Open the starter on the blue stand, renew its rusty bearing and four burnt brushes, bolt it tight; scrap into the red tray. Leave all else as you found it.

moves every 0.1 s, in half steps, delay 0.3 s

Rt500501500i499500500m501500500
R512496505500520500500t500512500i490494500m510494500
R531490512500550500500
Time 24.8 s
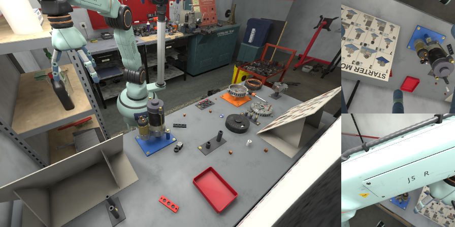C541 R418561378500600500591500541142t500418647i571541647m429541647e439529457

R550482523500568500500t500511499i491495499m509495499
R564476532500572500500t500507499i491495499m509495499
R569476535500572500500t500506500i490495500m510495500
R569482539500572498500t500505500i490494500m510494500
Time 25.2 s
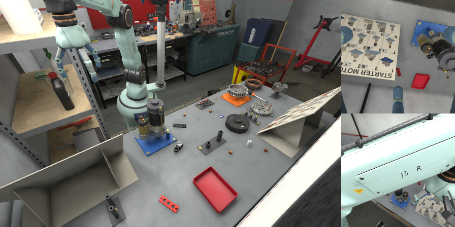C541 R422560380500600500599500517126t500429647i561535647m439535647e440529459

R569488543500574498500t500506500i489494500m511494500
R567494547500574498500t500507500i490494500m510494500
R566498552502574498500t500508500i490494500m510494500
R562500554502574498500t500508500i490494500m510494500
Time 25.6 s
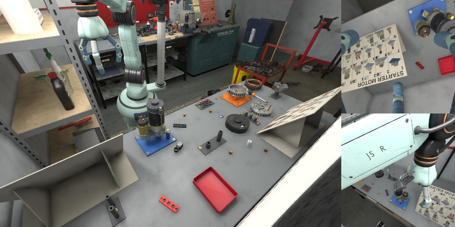C541 R438555388500600499593500463105t500436647i551530647m449530647e443526467

R558500554500574500500t500508500i490494500m510494500
R552500554500574500500t500509500i490494500m510494500
R542500549500574498500t500509500i490494500m510494500
R531500538500572498500t500512500i490494500m510494500
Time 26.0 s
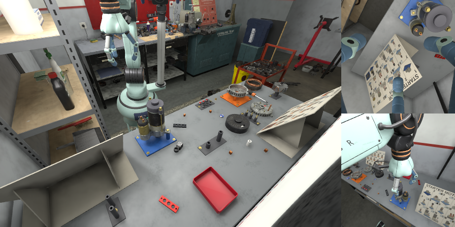C541 R452555399499600500559500419080t500446646i539523647m461523647e444524479

R520498525502554498500t500512500i489494500m511494500
R509500509502524498500t500512500i489494500m511494500
Rt500512500i489494500m511494500
Rt500512500i495497500m505497500
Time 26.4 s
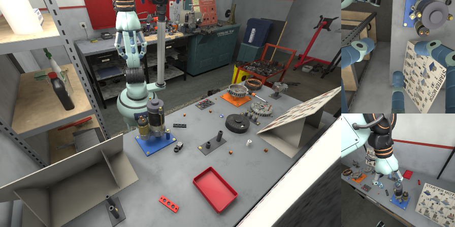C541 R460555409499600500509500400054t500458647i528516647m472516647e442524488

R500500500500500500500t500512500i495497500m505497500
Rt500510500i498499499m502499499
Rt500509496i485491492m515491492
Rt500504500i499499500m501499500
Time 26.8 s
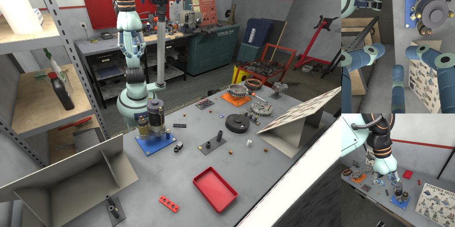C541 R461555410500600500504500400029t500473647i517510647m483510647e441524488

R500494500t500511495i486492493m514492493
R500480500t500500502i506504503m494504503e500482502
R500464500t500507497i492496496m508496496e500462502
R500452498t500495503i508505504m492505504e500452502
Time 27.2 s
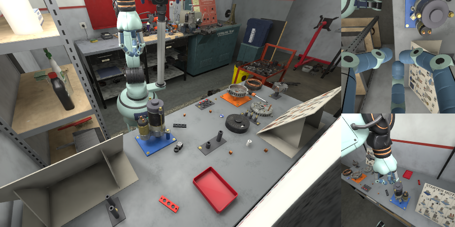C541 R461555410500600500504500400011t500483645i510506644m490506644e441524488

R500446498500500500500e500454498
R500450500e500456500
R500456500e498456502
R500462498500500500500e498454502
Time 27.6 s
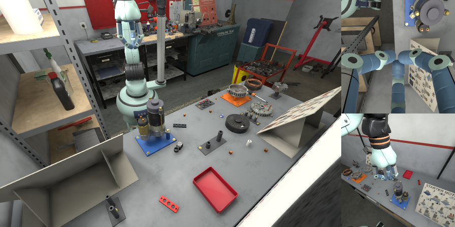C541 R461546410500600500504500400008t500486645i509506644m491506644e441517488

R500470498e496454506
Re496466506
hold
hold
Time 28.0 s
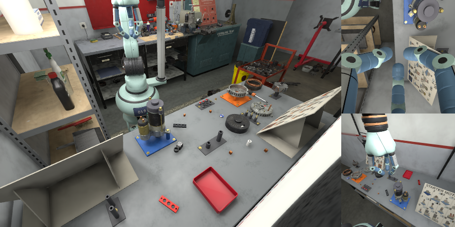C541 R461536410500600499504499400018t500482647i515509647m485509647e441507488

R498498506500500500500
hold
hold
B506500505
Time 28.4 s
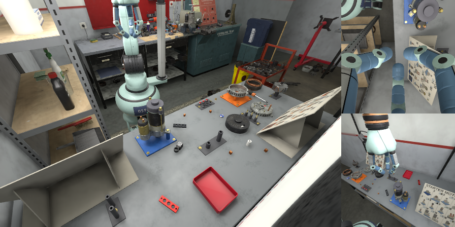C541 R461536410500600500504500400019t500482647i515509647m485509647e441503489

B518500517
B533501531
B544501540
B546501543
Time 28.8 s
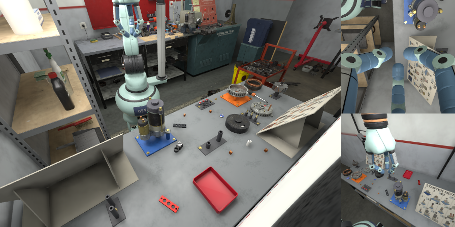C541 R462536409500600500505500400019t500482647i515509647m485509647e441503488

B537501535
B523501521
hold
hold
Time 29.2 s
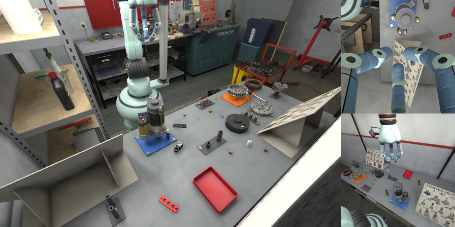C541 R480536394500600500517500401019t500482647i515509647m485509647e448503473

hold
hold
hold
hold
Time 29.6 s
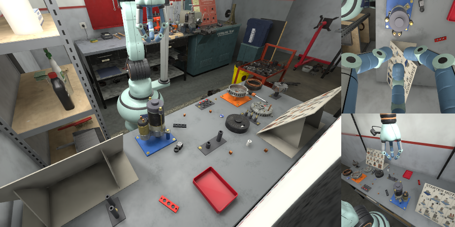C541 R482536393500600500519500402019t500482647i515509647m485509647e451503468

hold
hold
hold
hold
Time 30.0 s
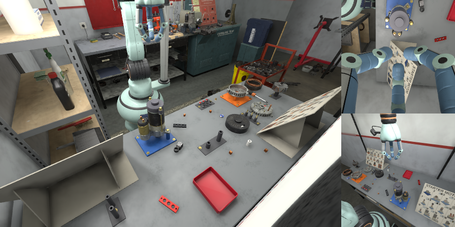C541 R483536393500600500519500402019t500482647i515509647m485509647e451503468

E505504
E519514
E534525
E535526
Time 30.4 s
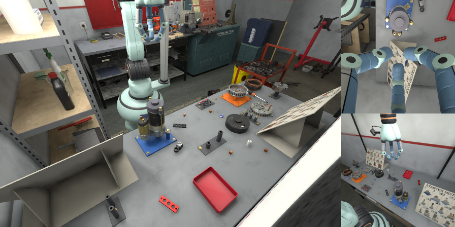C541 R483536393500600500519500402019t500482647i515509647m485509647e451503468

hold
hold
hold
hold
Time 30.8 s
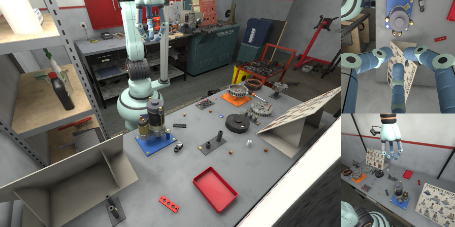C541 R483536393500600500519500402019t500482647i515509647m485509647e451503468

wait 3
B501499500
B505496500
B508494500
B506496500
hold
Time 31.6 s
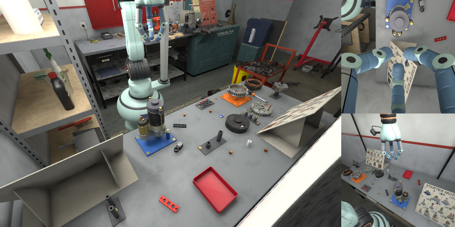C541 R483536393500600500519500402019t500482647i515509647m485509647e451503468

hold
hold
hold
hold
